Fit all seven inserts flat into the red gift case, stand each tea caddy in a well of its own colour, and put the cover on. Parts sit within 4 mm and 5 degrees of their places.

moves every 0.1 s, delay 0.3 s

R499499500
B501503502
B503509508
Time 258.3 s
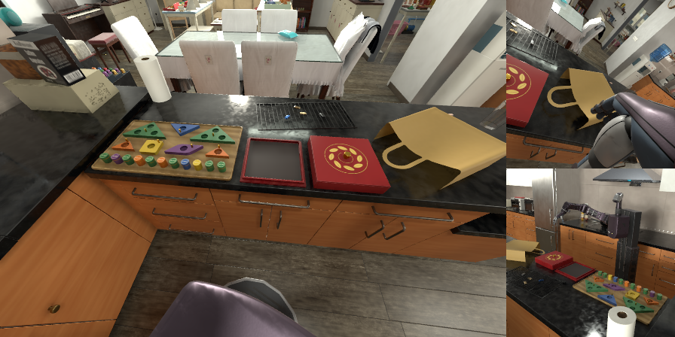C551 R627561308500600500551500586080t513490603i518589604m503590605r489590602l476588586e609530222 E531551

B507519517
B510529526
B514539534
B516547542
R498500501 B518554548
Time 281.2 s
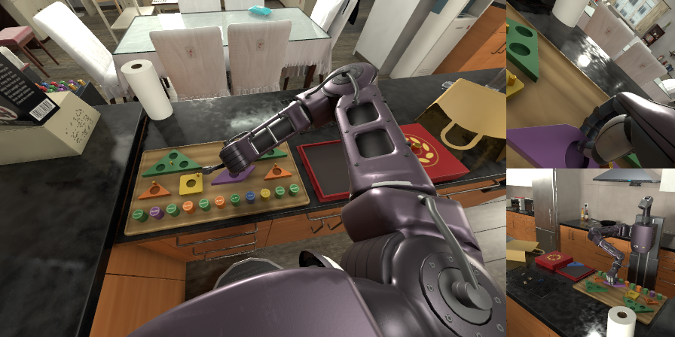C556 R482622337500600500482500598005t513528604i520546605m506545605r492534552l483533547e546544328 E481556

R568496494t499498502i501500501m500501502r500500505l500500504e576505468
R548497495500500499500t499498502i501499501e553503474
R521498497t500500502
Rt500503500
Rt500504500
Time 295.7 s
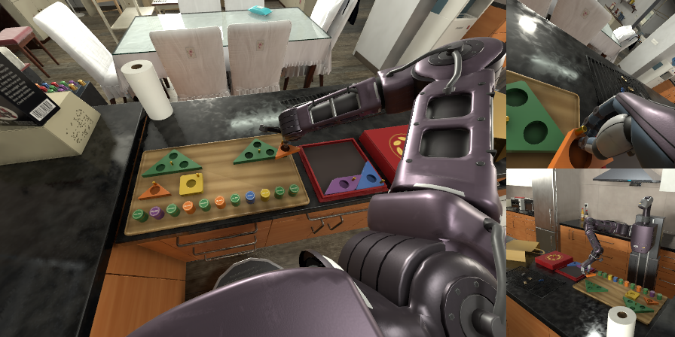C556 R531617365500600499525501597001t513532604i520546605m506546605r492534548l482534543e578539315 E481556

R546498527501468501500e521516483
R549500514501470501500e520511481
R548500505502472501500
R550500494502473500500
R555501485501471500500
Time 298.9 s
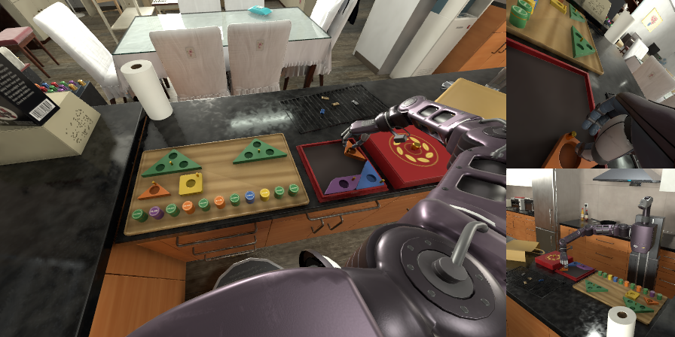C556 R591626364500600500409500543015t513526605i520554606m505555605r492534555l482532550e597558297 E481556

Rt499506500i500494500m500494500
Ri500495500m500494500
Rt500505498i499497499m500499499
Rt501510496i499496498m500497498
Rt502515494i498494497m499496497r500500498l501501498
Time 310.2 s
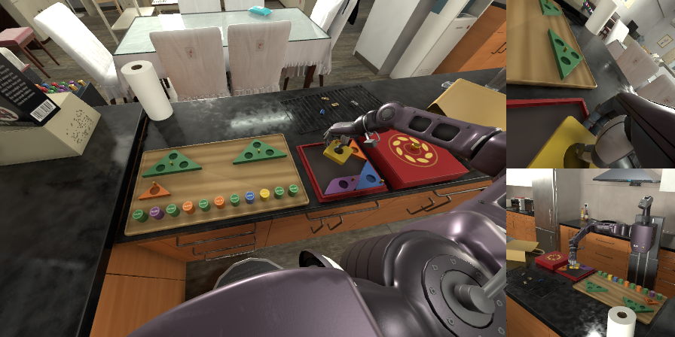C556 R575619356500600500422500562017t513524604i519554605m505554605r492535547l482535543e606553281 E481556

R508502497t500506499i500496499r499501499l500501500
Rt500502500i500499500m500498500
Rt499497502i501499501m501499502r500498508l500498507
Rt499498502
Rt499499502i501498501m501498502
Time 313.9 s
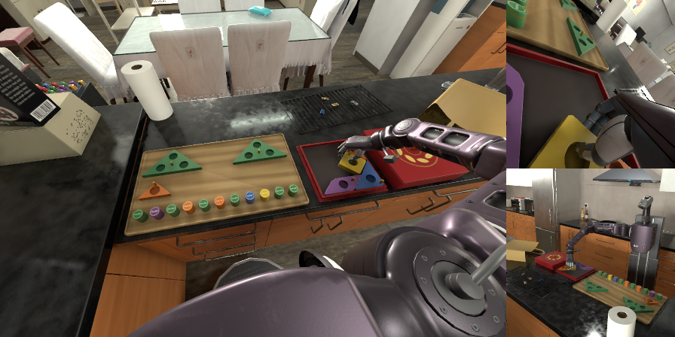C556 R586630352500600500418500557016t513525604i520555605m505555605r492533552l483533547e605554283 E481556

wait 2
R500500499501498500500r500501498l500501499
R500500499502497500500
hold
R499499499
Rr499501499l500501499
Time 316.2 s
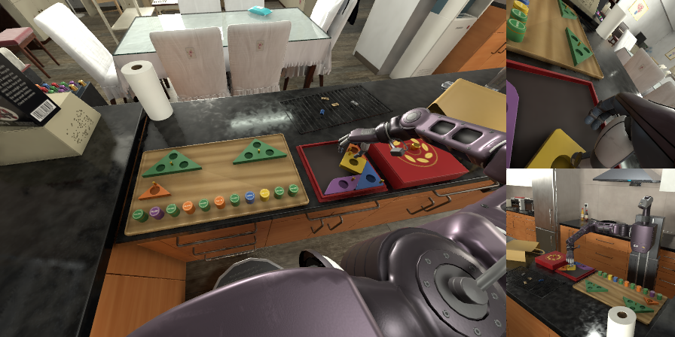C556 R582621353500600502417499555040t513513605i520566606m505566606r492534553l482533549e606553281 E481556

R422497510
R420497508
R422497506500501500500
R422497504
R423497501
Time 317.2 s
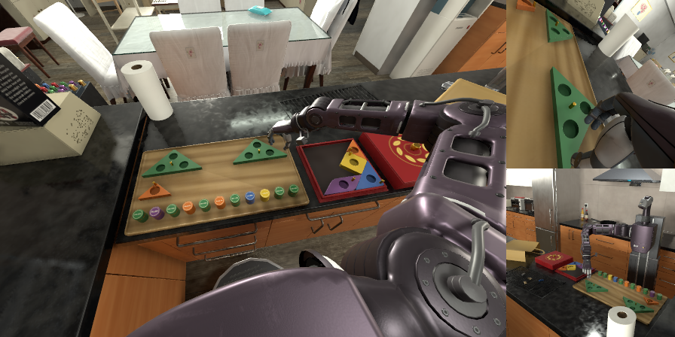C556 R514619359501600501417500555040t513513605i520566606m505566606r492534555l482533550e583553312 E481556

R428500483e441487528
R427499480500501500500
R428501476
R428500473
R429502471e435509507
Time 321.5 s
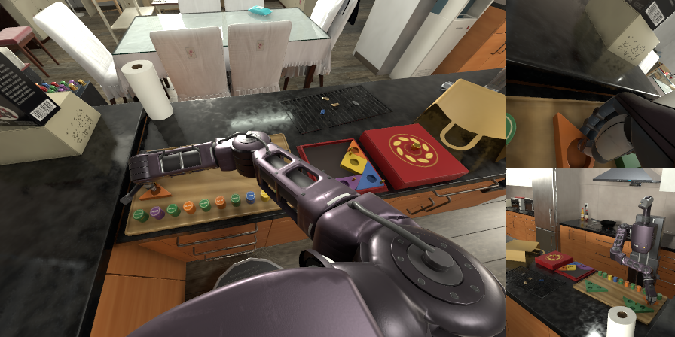C556 R412631322500600500418500557001t513531604i520545605m505544605r492534554l482533548e498577314 E481556

R501477499t501510496r500500498l501500498
R508472501
R518474505r500500498l500501498
R533482510e531490518
R547490514e545494520
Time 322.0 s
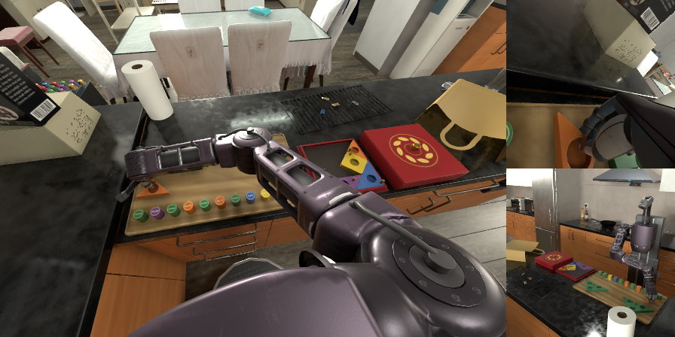C556 R413623322500600500418500557001t513530604i520544605m505544605r492534550l483533545e500574316 E481556

R560496518r500501498l500501499e558496520
R568497520e568496517
R573497520e573494512
R574497519e575498504
R574498518
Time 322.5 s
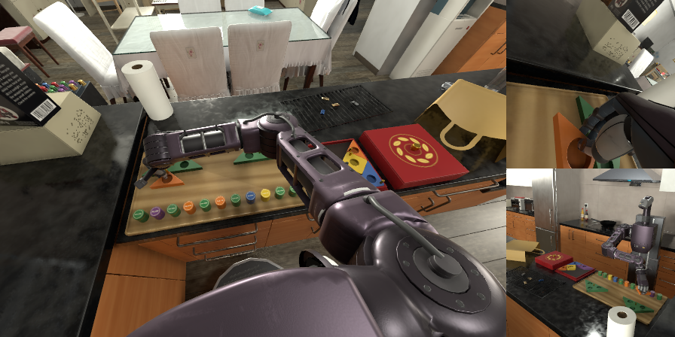C556 R432618328500600500418500557001t513530604i520544605m505544605r492534548l482535544e522571325 E481556

R574498517i498494498r500501499l500500499
R574499514
R574499513
R574499511
R575499510e566483467
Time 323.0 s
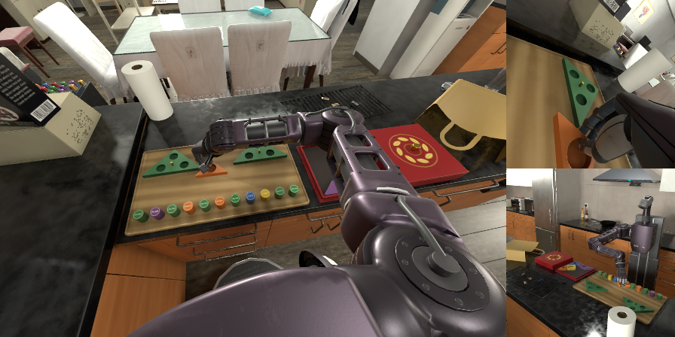C556 R470617338500600500418499557001t513530604i520544605m505544605r492535547l482535543e557569323 E481556

R574500508e560481463
R574501506e556481458
R574501504e549482455
R575501502
R574501501
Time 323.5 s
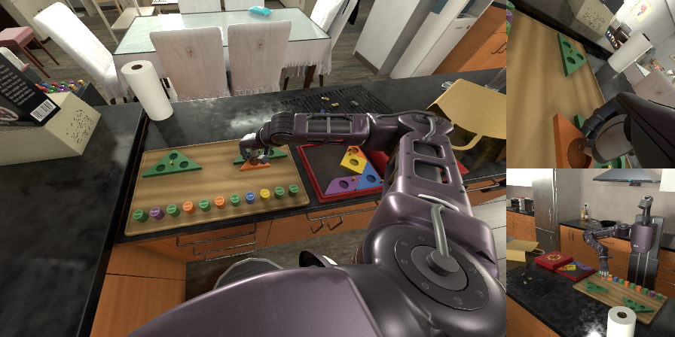C556 R502617342500600500418500557001t513530604i520544605m505544605r492535547l482535542e587561308 E481556

R574502499
R576502498
R575503497
R571503497
R565503496
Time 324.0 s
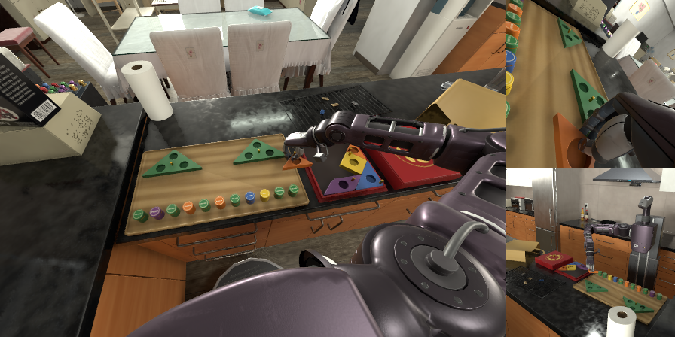C556 R537618343500600500418500557001t513530604i520544605m505544605r492535547l482535542e604554285 E481556

R554504496
R543506497
R528506498
R517504499
R507502499e502502497
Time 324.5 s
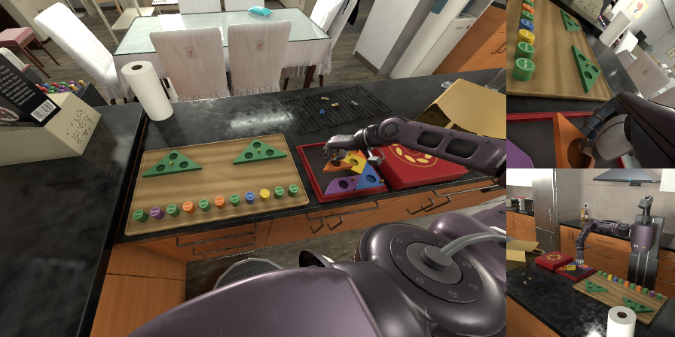C556 R569619342500600500418500557001t513530604i520544605m505544605r492535547l482535542e609550273 E481556

Re501503499
hold
R499499500
hold
R498501500501499501500
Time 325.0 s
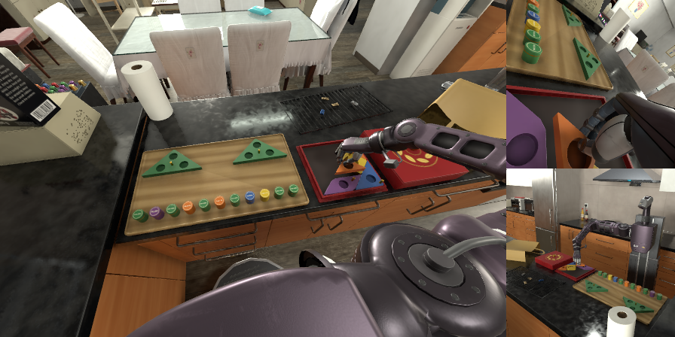C556 R575621342500600500418500557001t513530604i520544605m505544605r492535547l482535542e609550272 E481556

R497505500502498503500
R497508500502498503500
R498511500
R499513500
R499514500
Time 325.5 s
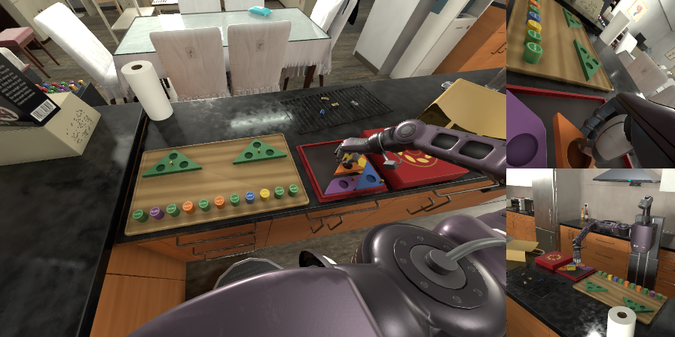C556 R575623342497600502416496555001t513530604i520544605m505544605r492535547l482535542e609550272 E481556

R500513500
R501511499
R502508499
R502505499
hold
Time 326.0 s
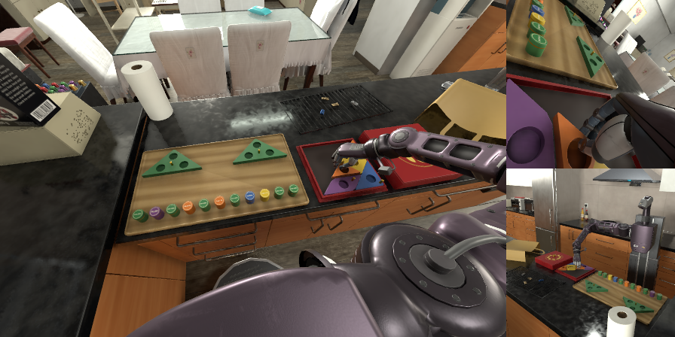C556 R575629342497600502416496555001t513530604i520544605m505544605r492535547l482535542e609552275 E481556

hold
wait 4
R498499500
hold
R498499500500499500500
hold
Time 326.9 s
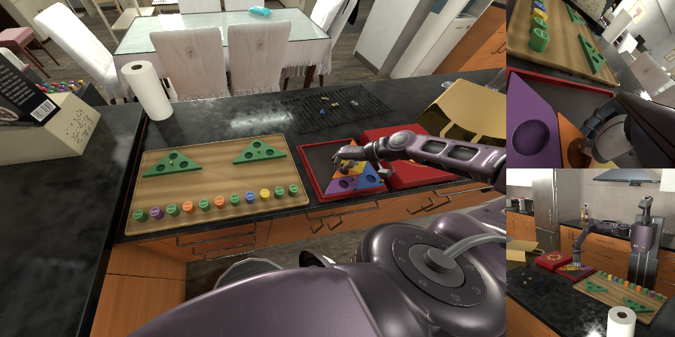C556 R576630342497600502417496555001t513530604i520544605m505544605r492535547l482535542e608552275 E481556

Rt500510497i498493497r499501500
Rt500507498i499495498m500497499
R499500499t500503499i500498499m500499499r501500500
Rt501499500i500501500m500501500r501499500
Rt500497500i500504500m500503500
R499499500t500495500i500505500m500505500
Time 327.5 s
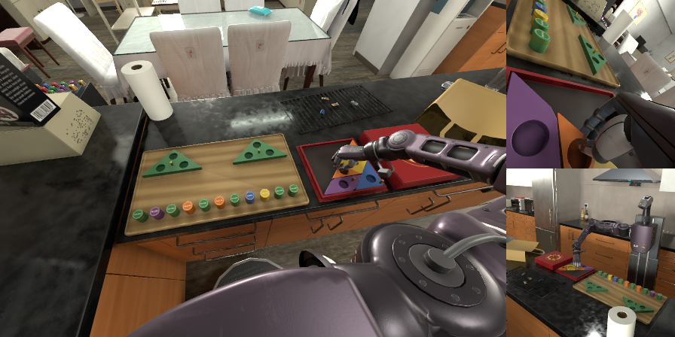C556 R576630342497600502416496554001t512530604i520544605m505544605r492536547l482535542e608552275 E481556

R499495500t500483500i500519500m500519500r499499503l501498502
R499490500t500486500i500518500m500519500l500498504
R499482500t500491500r500499506l500499503
R498477500l500500505
R491478501500498500500m501501500r500500502
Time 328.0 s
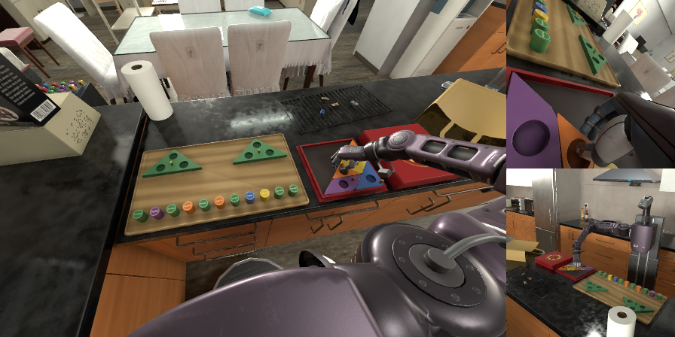C556 R576629341497600502416496554031t512516604i520560605m505560605r492534549l482533544e609552275 E481556

R482483504500495500500r500500502
R468489508500491500500
R455492511500487499500r500500502l500500501
R442495514500483499500
R435495516500481499500
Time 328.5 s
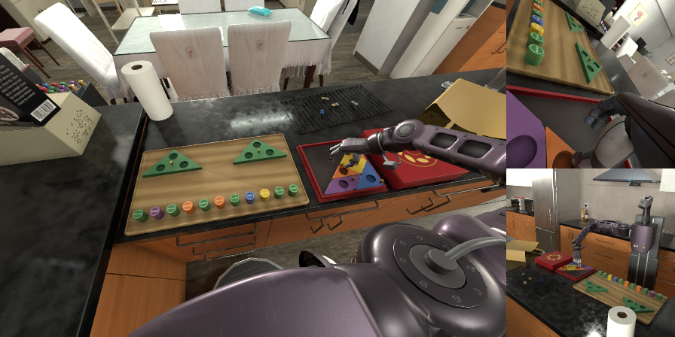C556 R572621343497600502414496551039t512513604i520565605m505565605r492534554l482533549e609551275 E481556

R431496517500480499500
R431498516500480499500e470510550
R430500516500479499500
R431501516500479499500
R435503515500481499500
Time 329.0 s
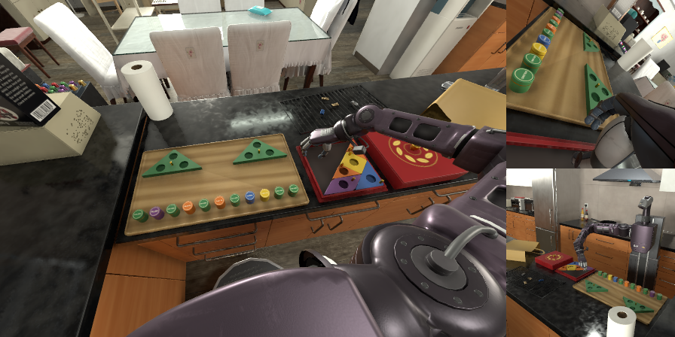C556 R544618349498600501403498524039t512513604i520565605m506565605r492534555l482533550e599556294 E481556

R440504514500482499500
R450506511501485499500
R460506508501488500500
R473505505500492500500
R483502503500495500500
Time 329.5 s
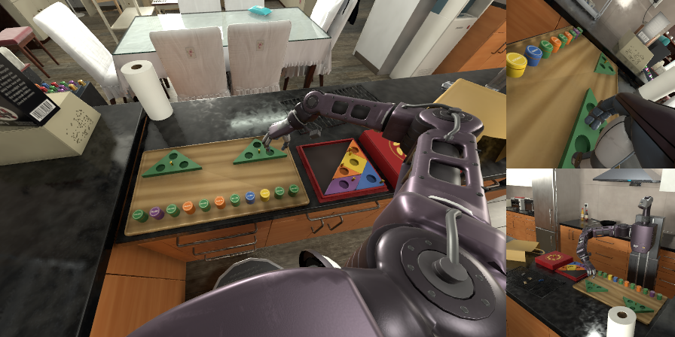C556 R511620357500600500401500490039t512513604i520565605m506565605r492534555l482533550e578561315 E481556

R492500501
hold
hold
hold
R499500499
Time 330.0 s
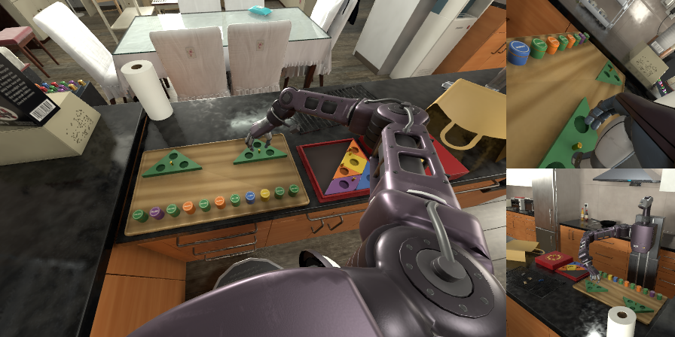C556 R504622359500600500402500482039t512513604i520565605m506565605r492534555l482533550e570563319 E481556

Rt500494500i500506500m500506500
R500501498t500488500i500512500m500512500
R500501498
R500502498
R500504499
R500508499
R500511499
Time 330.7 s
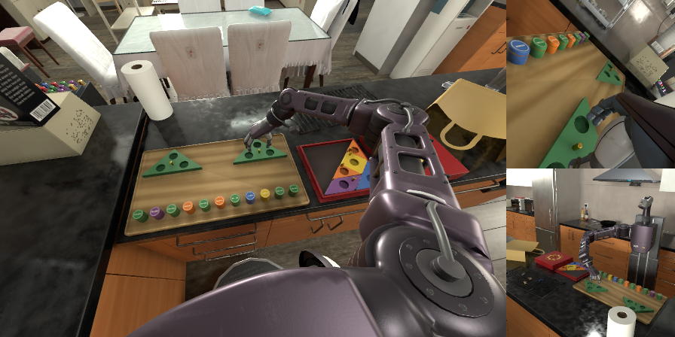C556 R504622359500600500402500482060t512503604i520576605m506576605r492534555l482533550e570563319 E481556

R499515499e497505500
R499516499e496504501
R499514499
R500510499
hold
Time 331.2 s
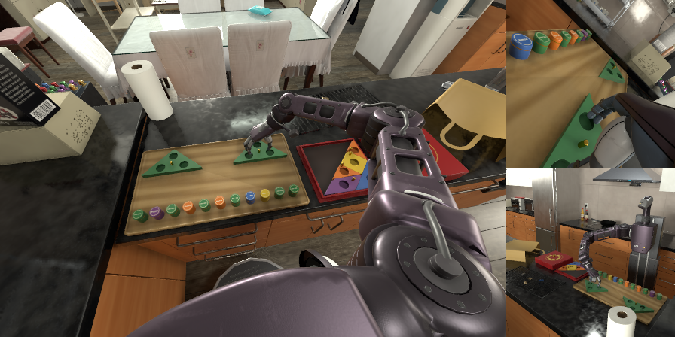C556 R504627359500600500402500482063t512501604i520577605m506577605r492534555l482533550e569566319 E481556

hold
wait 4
R500499498
hold
hold
hold
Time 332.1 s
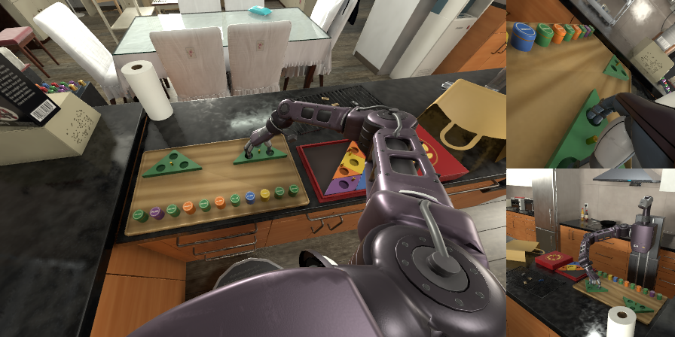C556 R504631359500600500402500482063t512501604i520577605m506577605r492534555l482533550e569567319 E481556

R499501499t500506500i500494500m500495500
hold
R499501499t500506500i500494500m500495500
Rt500505500i500495500m500495500
Rt501500500i500495500m500495500
Ri501500500m500495500
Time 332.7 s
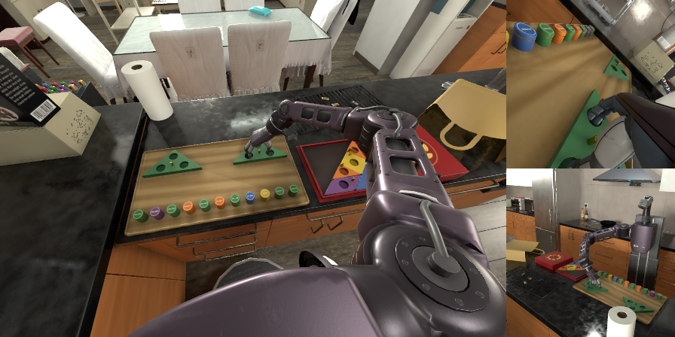C556 R504631359500600500402500482052t512506604i520571605m506572605r492534555l482533550e569567319 E481556

Rt500504500i500499500m500499500
Rt500511500i500498500m499499500r500500499l501500499
Rt500515499i500495500m499497499r500500497l501500498
Ri500494500m500495499
R499496499i500492500m500493499l500500498
R499492499r500500498l500500498
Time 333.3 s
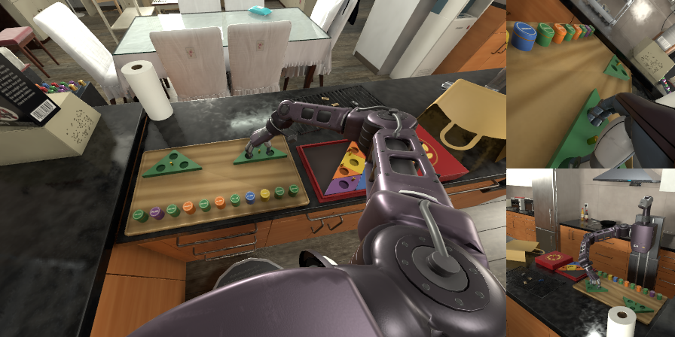C556 R504631359500600500402500482049t513508604i520570605m505570605r492534554l482533549e569567319 E481556

R499483499r500500498
R500476499500501499500t501513499r500500498l501500498
R503471499500504499500
R507473499500509500500r500500498l500500498
R513481500500517500500
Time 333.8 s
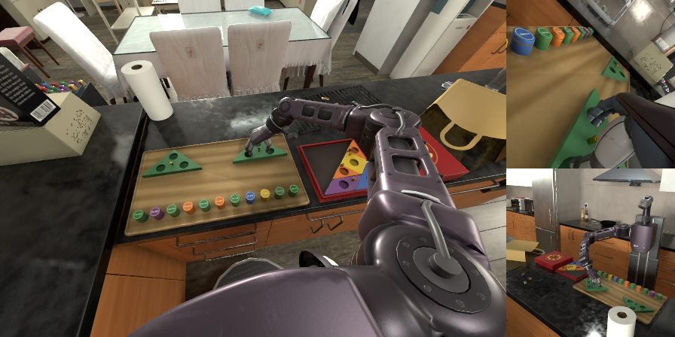C556 R504626359500600500402500482048t512508604i520569606m506569605r492534551l482533546e570565319 E481556

R519490501500524500500
R524496502500531500500r499501499l500501499
R527497502500535500500e530488479
R529496502500537500500e528485479
R529495502501537500500e525489479
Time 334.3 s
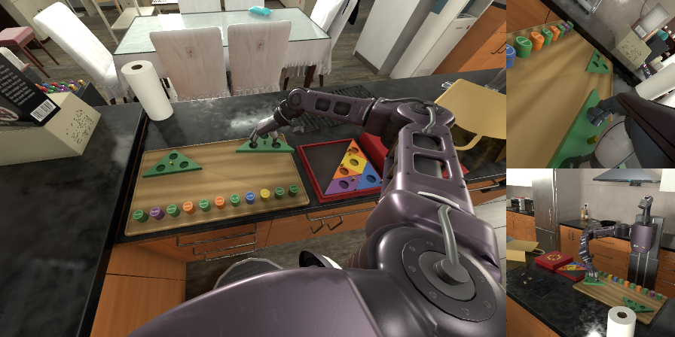C556 R511619359501600500401501513048t512508604i520569606m506569605r492534549l482533544e580559314 E481556

R529496503501538500500r500501499l500501499e522492480
R529497502500538500500
R528497503500538501500
R528498503500538500500
R529499503500539500500
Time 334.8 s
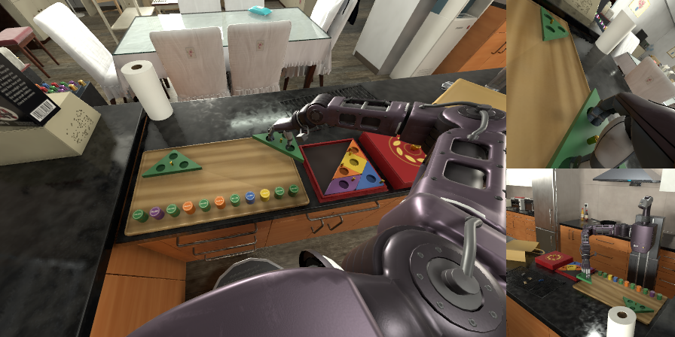C556 R525617361501600500426500568048t512508604i520569606m506569605r491535547l482535543e591554305 E481556

R529499503500539500500
R529499503500539500500
R529499503500538500500
R529499503500538500500
R529500503500538499500
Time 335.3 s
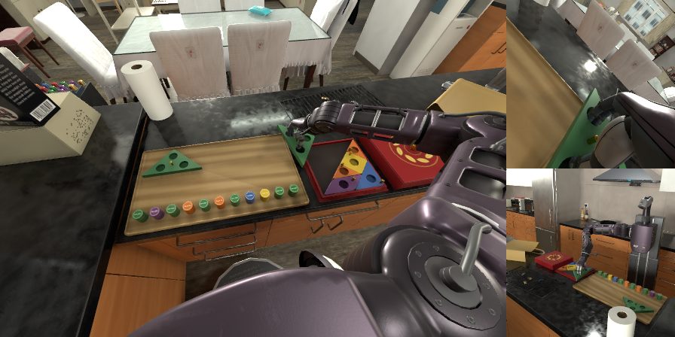C556 R539617363500600500480500598048t512508604i520569606m506569605r491535547l482535543e595555300 E481556

R529501503500538499500
R528501503500537499500
R527502502500535500500e493500508
R524502502500533500500e492495510
R523502502500532500500e489482515
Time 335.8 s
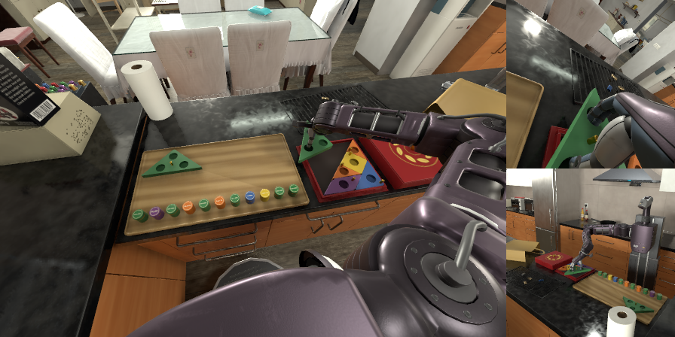C556 R555617365500600500546500589048t512508604i520569606m506569605r491535547l482535543e595556300 E481556

R525503503499535499500
R528502503500536499500
R528504503500535499500e481476517
R524504502500530500500e482483516
R520503502500526500500e484488513
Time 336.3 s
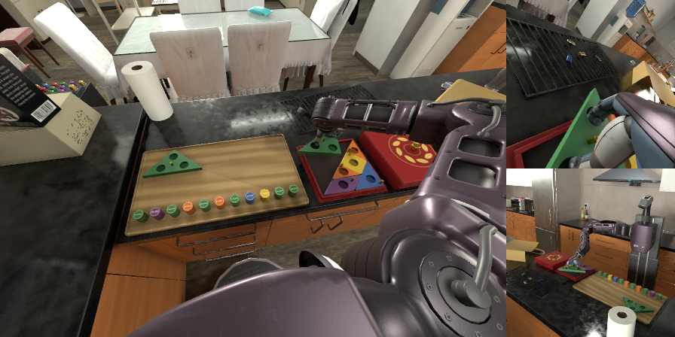C556 R567619366500600500586500551048t512508604i520569606m506569605r491535547l482535543e589550306 E481556

R513502501500519500500e488495510
R509501500500512499500
R504500499500506499500t502513499i499493499m499494499r500501500
R501500499
hold
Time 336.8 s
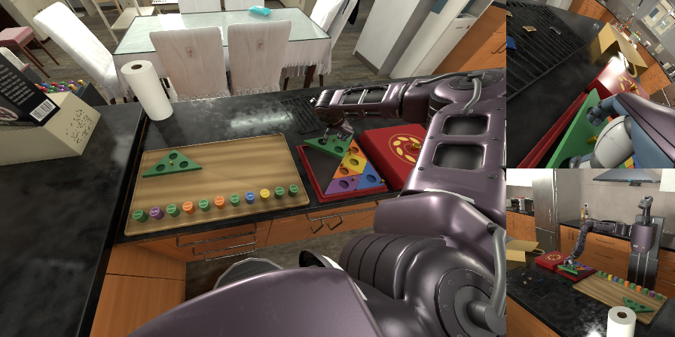C556 R575621367500600500598500520048t512508604i520569606m506569605r491535547l482535543e583544312 E481556

R499499499500500500500
hold
R499500499
R499503499500499500500
R499506499
R500509498501499500500
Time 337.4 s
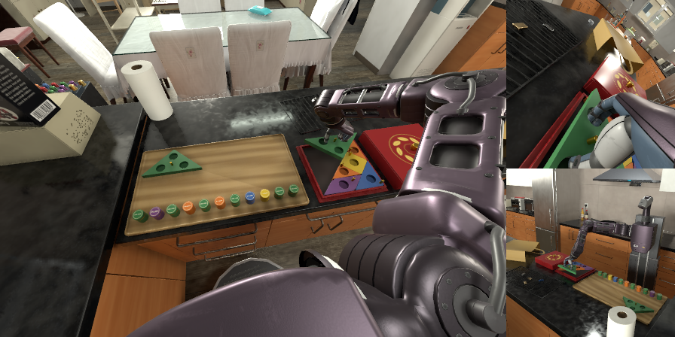C556 R575621367500600500598500518048t513508604i519569605m505569605r492536547l482535543e583544312 E481556

R500511498
R500511498t500513499i501494500
R499508499501500501500
R499504499
hold
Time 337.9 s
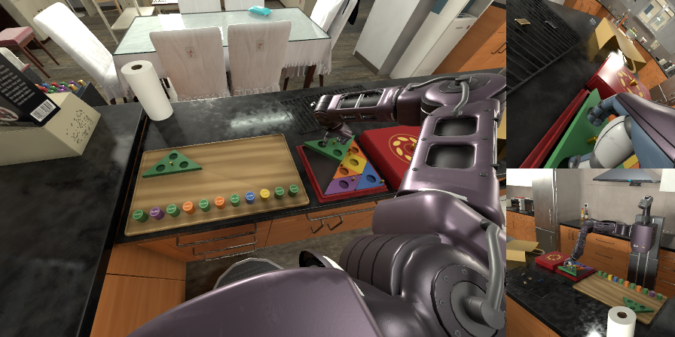C556 R575626367500600501598500519048t513508604i519569605m505569605r492536547l482535543e582546313 E481556

R500500498
R499501498
R499503499499500499500
R499505500498500499500
R500506501496500499500t499513499
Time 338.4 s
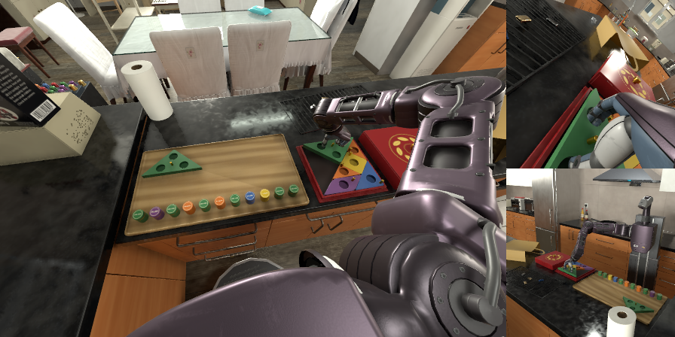C556 R575627367499600502598500519048t513508604i520569606m506569605r492536547l482535543e582547312 E481556

R500505501496500500500
R501504501497500499500
R501502501498500499500
hold
hold
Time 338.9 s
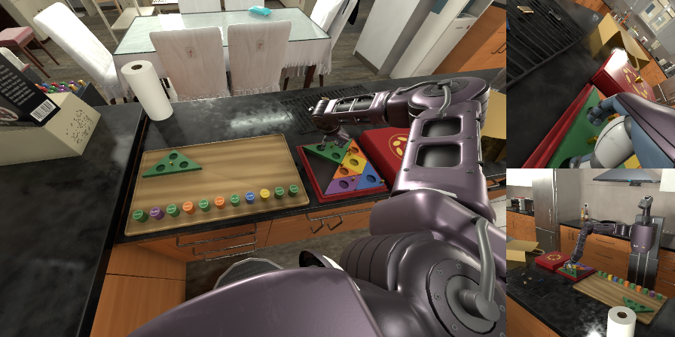C556 R576630367501600496598500519048t512508604i520569606m506569605r492536547l482535543e580548314 E481556

hold
Rt500507500i500497500m500497500
R499500499t500501500i500500501m500499500
Rt500498500i500502500m500502500
R499499499t500496500i500504500m500504500
R500495499t500492500i500508500m500508500r500500501l500500501
R500489499t500494500i500507500r500499504l501498503
R499482499t500497500r500499503l500499503e504489496
R498476500500499500500i500501499r500498505l501498503
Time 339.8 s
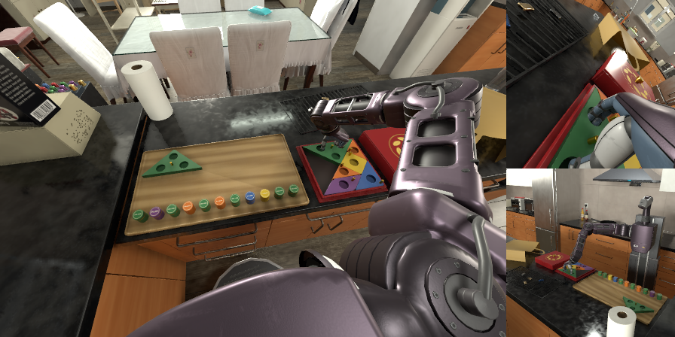C556 R576630368501600496598500519058t512504605i519574606m506574606r492536547l482535543e579549315 E481556

R492478502500496500500m499500500r500500503l500499504
R483483506500491501500r500501503
R467491512500483501500r500500502
R454494518500476501500r500499502l500500501
R441496522500469501500r500499501
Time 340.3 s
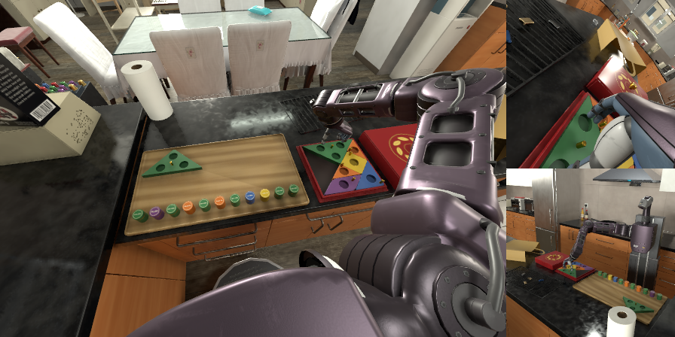C556 R572621369501600496596501526065t512500605i520578605m505578606r492535554l482533549e580544314 E481556

R435496524500465501500e472495516
R431497523501463502500e471498516
R430497521501462502500e475503513
R431497518501462502500r500500501e481512510
R431497516501462502500e479512510
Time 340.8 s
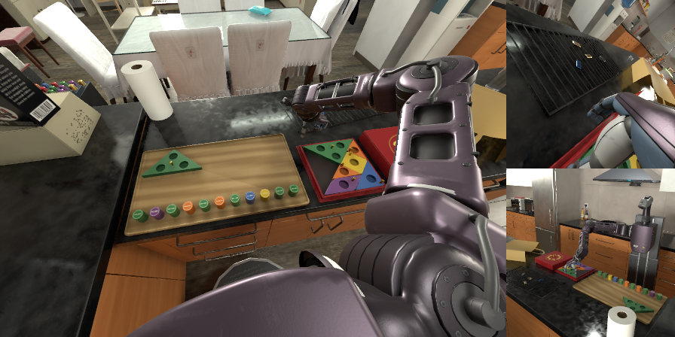C556 R547619379501600496574502567065t512500605i520578605m505578606r492534555l482533550e569542320 E481556

R431497511501462502500
R431498507501462502500
R432498502501462502500
R433498498501462502500
R435499493501462501500e474502506
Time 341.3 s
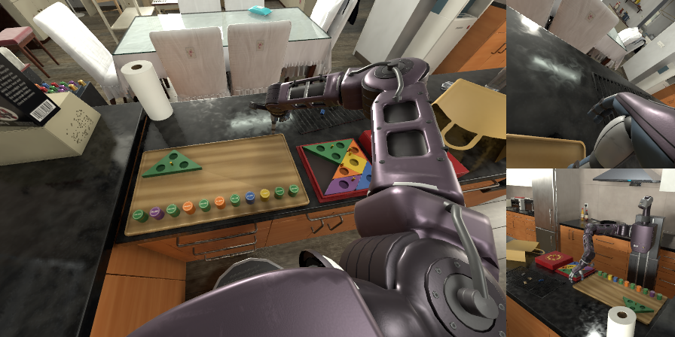C556 R515619386501600497521503598065t512500605i520578605m505578606r492534556l482533550e558546325 E481556

R436499489501462501500e472502506
R436499484500461501500e471502505
R437500479500462502500e472505504
R438501474500462502500e471507503
R438501470501462502500
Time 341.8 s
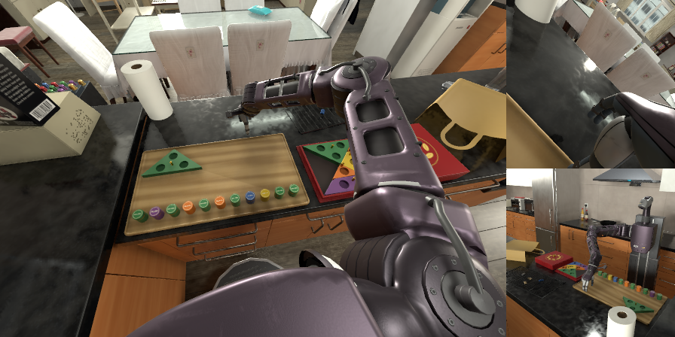C556 R484618383501600498460502591065t512500605i520578605m505578606r492534556l482533550e545547328 E481556

R439501466501462501500
R439502462501463501500
R440502459500463501500
R441502457500462501500
R444503457501463501500
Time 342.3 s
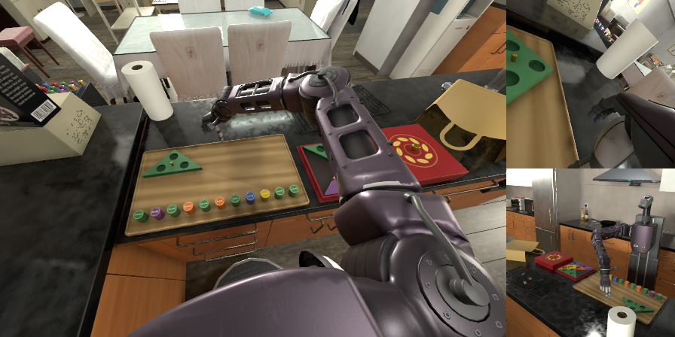C556 R455619369501600499414501551065t512500605i520578605m505578606r492534556l482533550e531553329 E481556

R449503459501467501500
R457504464501473500500e457513486
R466504471501478500500
R477503480501485500500
R486502487500490500500
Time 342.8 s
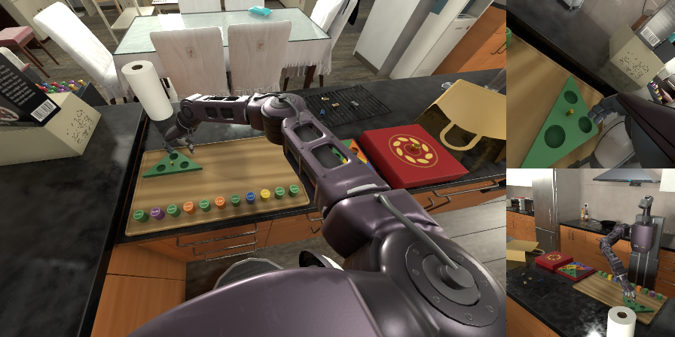C556 R430621350500600499400500497065t512500605i520578605m505578606r492534556l482533550e511563324 E481556

R494501493
R498500497
hold
hold
hold
